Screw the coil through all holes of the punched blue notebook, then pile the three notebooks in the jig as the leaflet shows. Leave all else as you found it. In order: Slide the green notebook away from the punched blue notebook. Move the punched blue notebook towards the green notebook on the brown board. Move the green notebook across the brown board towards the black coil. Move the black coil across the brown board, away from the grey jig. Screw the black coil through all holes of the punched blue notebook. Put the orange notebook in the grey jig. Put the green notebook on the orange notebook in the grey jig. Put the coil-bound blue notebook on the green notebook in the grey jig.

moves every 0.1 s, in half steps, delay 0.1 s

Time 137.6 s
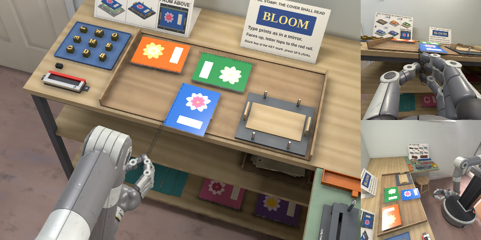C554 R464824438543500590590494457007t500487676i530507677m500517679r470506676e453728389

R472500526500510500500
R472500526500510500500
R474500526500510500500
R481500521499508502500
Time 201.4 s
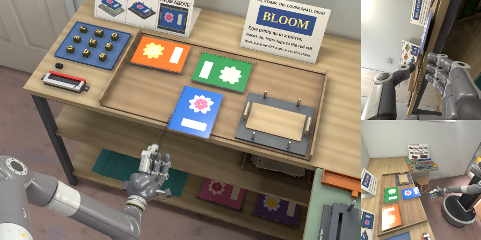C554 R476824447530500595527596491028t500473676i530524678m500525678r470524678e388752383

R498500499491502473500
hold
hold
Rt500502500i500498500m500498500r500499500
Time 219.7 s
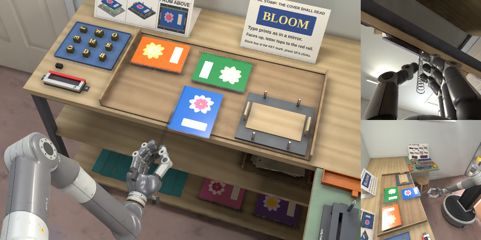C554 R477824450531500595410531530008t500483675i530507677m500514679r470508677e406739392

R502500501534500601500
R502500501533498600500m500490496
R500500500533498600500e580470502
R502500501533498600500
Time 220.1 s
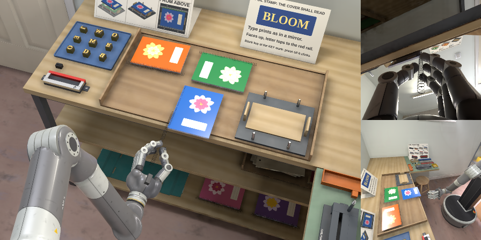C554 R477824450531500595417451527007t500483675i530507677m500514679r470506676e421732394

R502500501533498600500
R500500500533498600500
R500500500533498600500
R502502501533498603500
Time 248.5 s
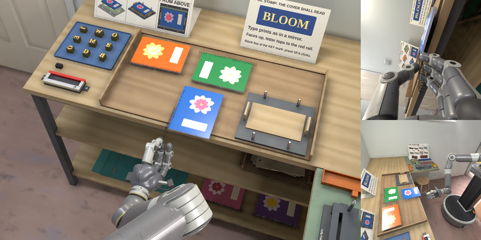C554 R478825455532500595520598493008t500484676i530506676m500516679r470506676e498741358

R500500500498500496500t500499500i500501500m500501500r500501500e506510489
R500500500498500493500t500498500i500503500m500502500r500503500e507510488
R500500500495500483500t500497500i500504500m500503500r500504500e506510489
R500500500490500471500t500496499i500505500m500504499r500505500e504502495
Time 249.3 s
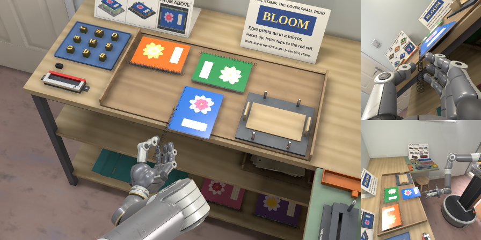C554 R478825455532500595568570477026t500475676i530520677m500524678r470520677e497739360

R500500500467500400500e443468559
R500500500466500399500i500502500
R499498502466502399500r500501500
R500498500467502400500
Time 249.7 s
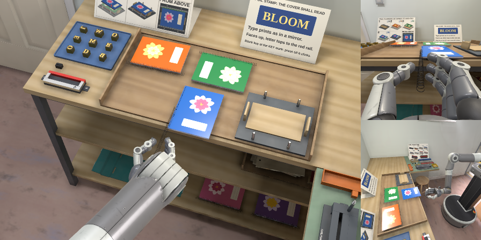C554 R478825455531500595595495469028t500473676i530524678m500525678r470524678e485731372

R500500500467502400500e427478550
R500502500466502399500
R499500502467502400500e420488543
R500500500466502401500
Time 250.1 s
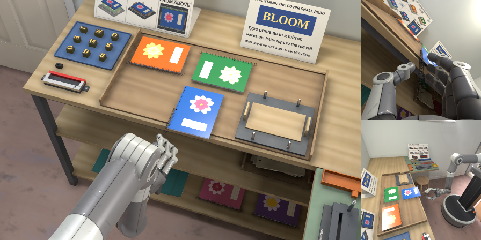C554 R479825455531500595561424480028t500473676i530524678m500525678r470524678e470727382

R498500499467502400500
R498502499467502400500e414504531
R500502500467502400500
R500500500467502400500
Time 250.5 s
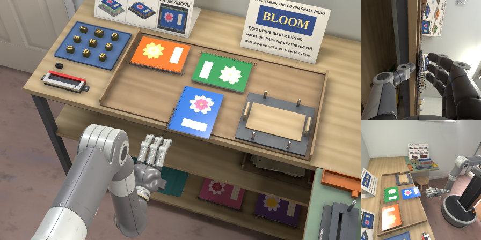C554 R479824455530500595489401503028t500473676i530524678m500525678r470524678e452726390

R501500498466502399500
R501500498467504400500
R498502499467502400500
R498502499467502400500
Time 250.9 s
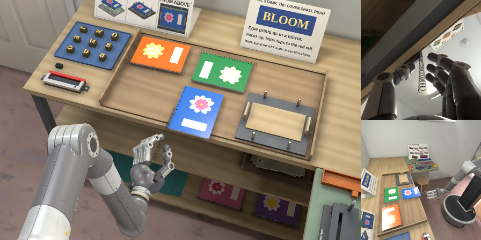C554 R479824455530500595423440524028t500473676i530524678m500525678r470524678e433729393

R500500497467502400500
R500502497467502400500
R501500498467502400500
R500500500467502400500
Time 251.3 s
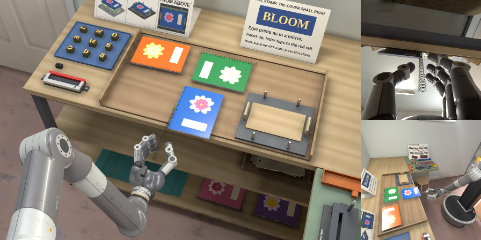C554 R479824455530500596406518529028t500473676i530524678m500525678r470524678e416735393

R498502499467502400500
R498502499467502400500
R501502498467502400500
R501502498468502398500e452538480
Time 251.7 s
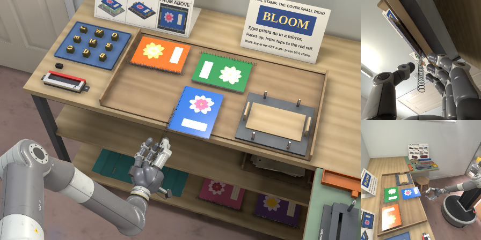C554 R479824455530500595448584516028t500473676i530524678m500525678r470524678e401743390

R501502498468500398500
R501500498469500407500
R498500499481502444500
R498500499495502481500
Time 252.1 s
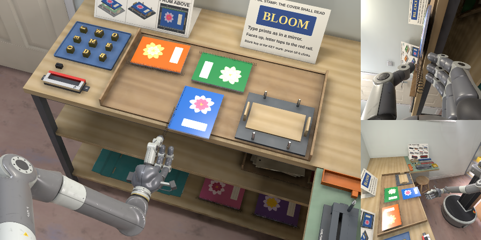C554 R479824455530501595517598494028t500473676i530524678m500525678r470524678e391752385

hold
hold
R500500500500500503500t500505500i500496500m500495500r500496500
Ri500495500
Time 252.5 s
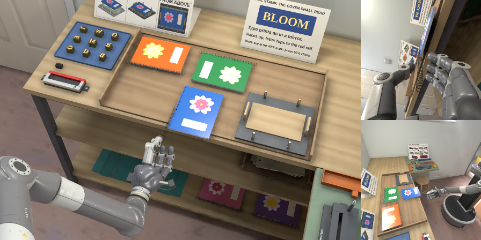C554 R479824455531500595520598494028t500473676i530524678m500525678r470524678e390753384

R501500498502500504500t500505500i500495500m500495500r500495500
R501500498504500508500t500505500i500495500m500495500r500495500
R500500500505500517500t500505500i500495500m500495500r500495500
R500500500509500527500t500505500i500495500m500495500r500495500
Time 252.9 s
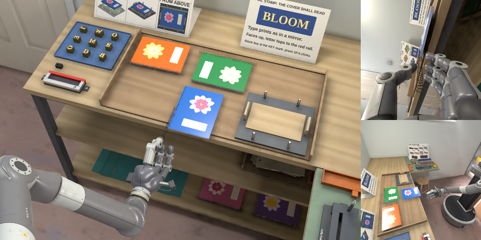C554 R479824454531500595515599495016t500479676i530519678m500519678r470519678e390753384

R502500501519500556500t500505500i500495500m500495500r500495500e528474517
R502500501528500586500t500505500i500495500m500495500r500495500
R502500501531500599500t500500499i500495500m500499500r500495500
R500500500533500600500t500500499i500495500r500495500e549460521
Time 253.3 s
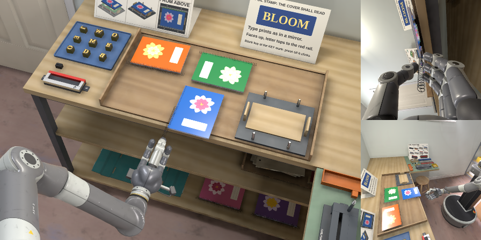C554 R479825455531500595465593511009t500483676i530513678m500515679r470513678e395748387

R502498501533500600500i500495500r500495500
R502500501533498600500t500502500i500500499m500497499r500500499
R500500500534498601500t500505498i500499499m500495498r500500499e567466515
R499500502534498601500t500509497i500498499m500494498r500499499
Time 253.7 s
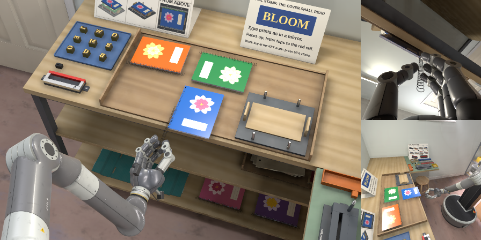C554 R479825455531500595412537529010t500482676i530509678m500515679r470509678e407740392

R502500501533498600500t500510496i500497499m500493497r500497499
R502500501533498600500
R502500501533498600500t500508497i500498499m500492497
R502500501532498602500m500491497
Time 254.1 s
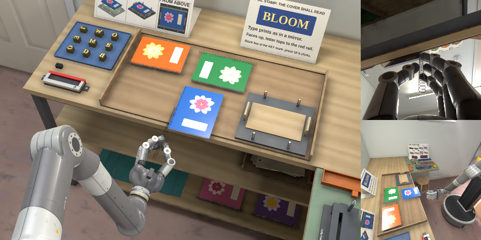C554 R479825455531499595414458528007t500485675i530507677m500516679r470507677e423733394

R503500500532498602500
R503500500533498600500
R500500500533498600500
R500500500533498600500
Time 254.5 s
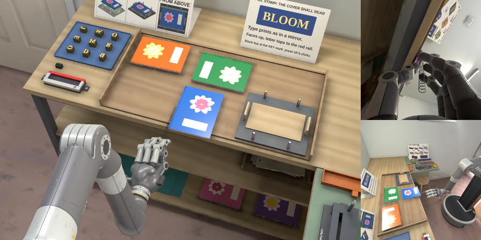C554 R479825455531500595471405509007t500485675i530506676m500516679r470507676e441727392

R500500500533498600500
R501502498533498600500
R501502498532498602500
R500502500533498603500e578506463
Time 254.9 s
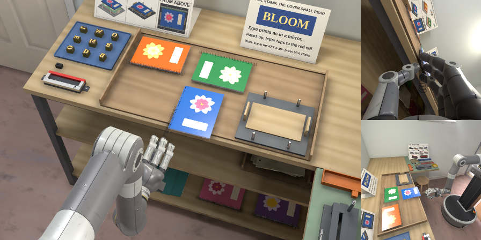C554 R479824455532500595546412484007t500485675i530506676m500516679r470507676e460726387

R500502500534498601500
R500504500533498600500e569518458
R501502498533496600500
R500502500533496600500e564524451
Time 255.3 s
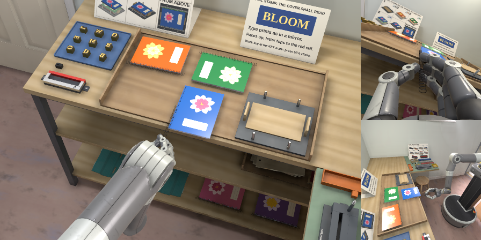C554 R479824456532500595592476469007t500485675i530506676m500516679r470507676e477728378

R500502500533498600500
R498502499533498600500e553528450
R500502497533498600500
R500502500533498600500
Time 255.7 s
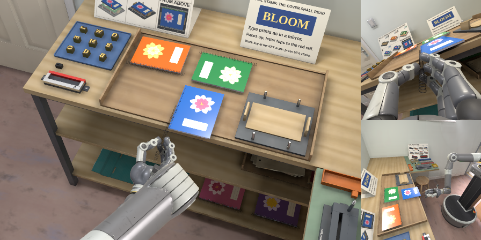C554 R479824456531500595580554474007t500485675i530506676m500516679r470507676e491734367

R500502500533498600500e543542442
R498500499531498593500
R498500499520498559500e520522468
hold
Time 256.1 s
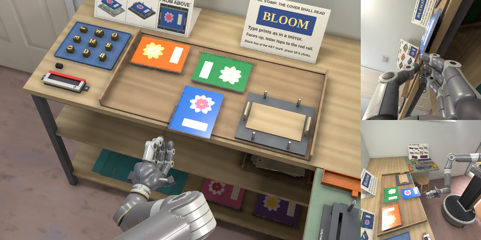C554 R480824456532500595523597492007t500485675i530506676m500516679r470507676e501743354

hold
hold
Rt500505499m500492498
R498502499500500497500t500502499m500497499e506510489
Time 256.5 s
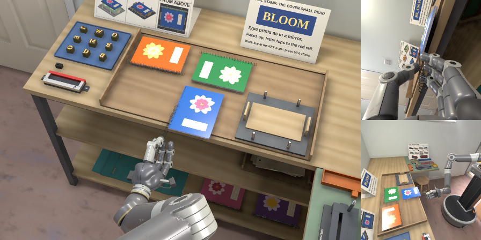C554 R479824456531500595520598493007t500485675i530506676m500516679r470507676e501744353

R498502499498500496500t500499500i500501500m500501500r500501500e508514483
R501500498498500493500t500498500i500503500m500502500r500503500e506508489
R500498500497498485500t500497500i500504500m500503500r500504500e500500500
R499502502491500473500t500496499i500505500m500504499r500505500
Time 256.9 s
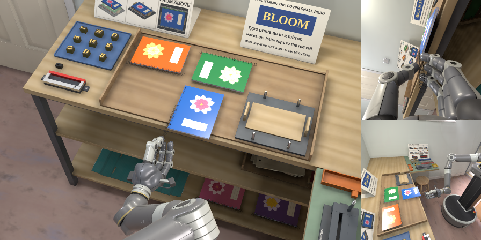C554 R479824456531500595524597492011t500483675i530507676m500518679r470508676e503745351

R499500502479500443500t500490500i500514501m500508499r500514501e479474537
R498500499472500414500t500490500i500514501m500506499r500513501
R500498500469500401500t500492501i500512502m500504500r500511502e457460560
R502500501466500399500t500497500m500501500r500506501
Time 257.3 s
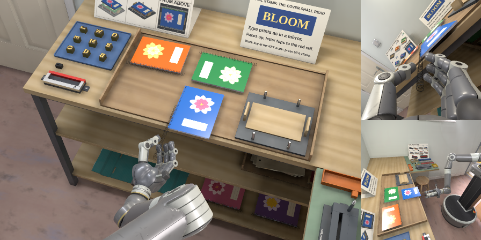C554 R479825456530500595568570478026t500475675i530520677m500524678r470520677e499741357

R500500503466502399500e447462560
R500500500467502400500
R499500502467502400500i500501500e438470556
R500500500467502400500
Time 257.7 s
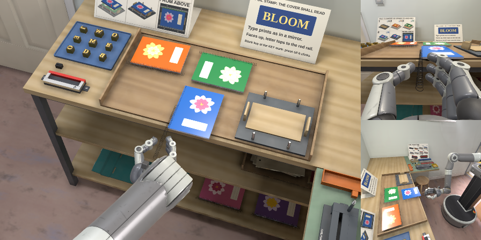C554 R479824456530500595595496470028t500473675i530524678m500525678r470524678e488732370

R499500502468502398500
R500500500468502398500e429482548
R500500500467502400500
R499500502467502400500
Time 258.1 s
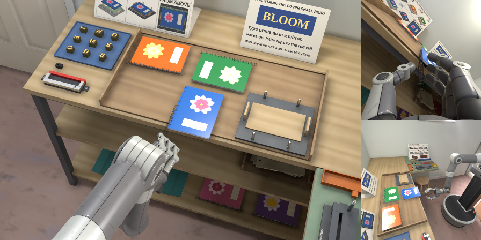C554 R479825456530500595562424480028t500473675i530524678m500525678r470525678e473728381

R500500500467502400500
R500500500467502400500e414496534
R500500500467502400500
R497500500467502400500
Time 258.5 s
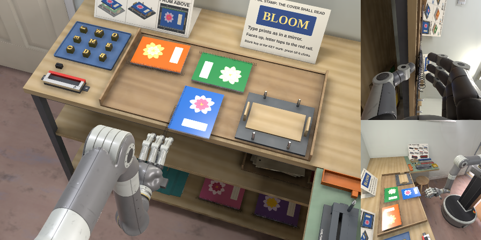C554 R479824456529500596489401503028t500473675i530524678m500525678r470525678e455726389

R500502500467502400500
R500502500467502400500
R500500500468502398500
R498500499468502398500
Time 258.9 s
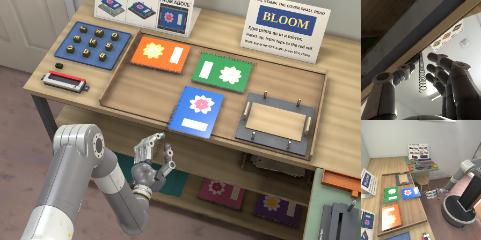C554 R479824456529500596423440523028t500473675i530524678m500525678r470525678e437728393

R500502497467504400500
R500500500469504401500
R500502500467502400500
R500502500467502400500
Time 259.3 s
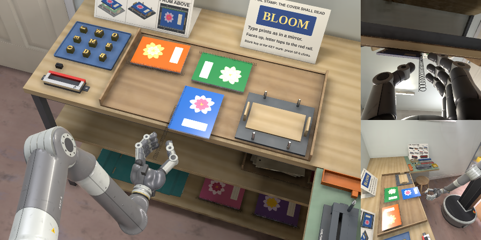C554 R479824456530500595406518529028t500473675i530524678m500525678r470525678e419734394

R500502497467502400500
R500502497467502400500
R501502498468502398500
R500502500467502400500e449538480
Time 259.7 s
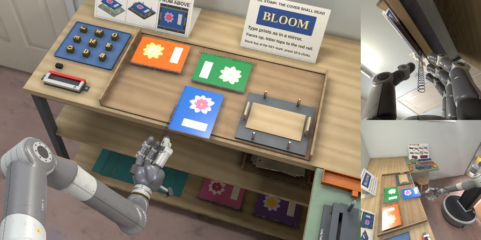C554 R480824456530500595449584516028t500473675i530524678m500525678r470525678e403743390

R498502499467502400500
R500500497469500407500
R501500498482500442500
R500500500
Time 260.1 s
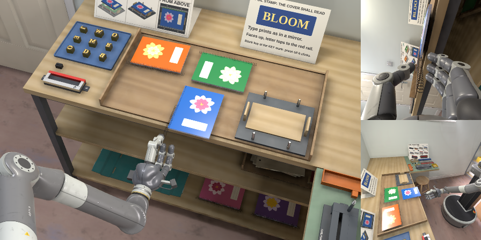C554 R479824456530500595517598494028t500473675i530524678m500525678r470525678e392751385

R500502500
hold
Rt500503501i500496500m500496500r500496500
Rt500504501i500495500m500495500r500495500
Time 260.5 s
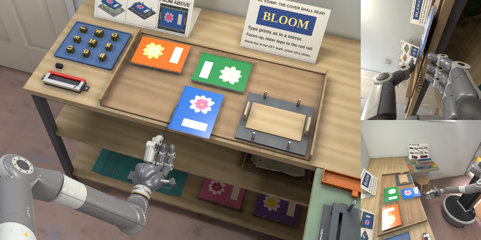C554 R480825456530500595520598494028t500473675i530524678m500525678r470524678e391752385

Ri500495500m500495500r500495500
R500500500500500503500t500505500i500495500m500495500r500495500
R500500500502500507500t500506500i500495500m500495500r500495500
R500500500505500517500t500506500i500495500m500495500r500495500
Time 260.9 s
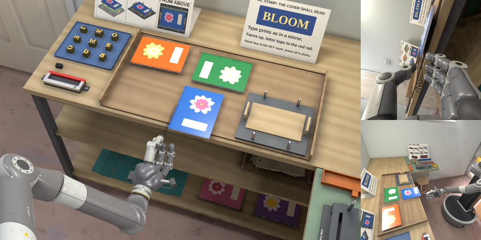C554 R480825456530500595518598494018t500478676i530519678m500519678r470519678e391752385

R500500500509500527500t500506500i500495500m500495500r500495500
R501500498518500558500t500506500i500495500m500495500r500495500e530474516
R503500500528500586500t500501500i500495500m500499500r500495500
R502498501533500600500i500494500m500500499r500495500
